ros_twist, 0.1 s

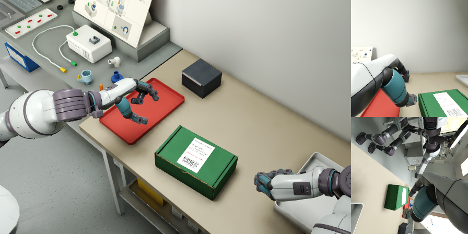R 799 -295 198, 42 64 -64, -83 55 0, 27, tips 21 25 153, 22 91 155, 8 54 93. L 744 121 211, 46 -46 -76, -89 -26 -38, 38, tips 21 -18 153, 21 -98 154, 9 -54 93. Base. Camera 223 -467 1083, 48 44 -76, 67 -74 0

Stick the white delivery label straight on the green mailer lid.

finished: true
